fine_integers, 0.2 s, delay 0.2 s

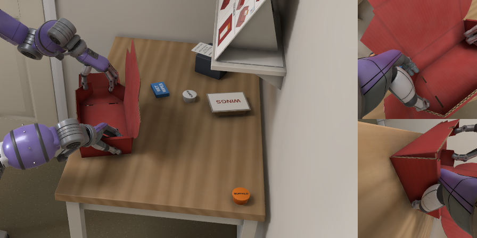R 643 -99 804, 72 11 -69, -22 97 -9, 5, tips 17 44 124, 20 64 124, 4 63 124, -12 61 121. L 539 119 882, 1 0 -100, -100 -8 -1, 70, tips 15 -4 124, 21 -89 125, 4 -90 125, -12 -90 122. Base. Camera 897 -1270 1892, -5 78 -63, 99 9 4
64346,-9949,80422,-3066,23056,144,477,1651,4384,12390,1993,6377,12409,445,6344,12365,-1236,6115,12070,53910,11851,88247,-23070,21216,-20,7002,1509,-433,12420,2084,-8893,12518,414,-8977,12514,-1231,-9003,12173,0,0,0

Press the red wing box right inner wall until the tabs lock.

64456,-9781,79464,-3216,23777,-322,0,1740,6212,11620,2013,5724,12244,449,6221,12285,-1233,6080,12057,54129,11851,88143,-23057,21245,23,7031,1497,-413,12418,2081,-8898,12514,412,-8959,12512,-1240,-9000,12174,-1,1,1
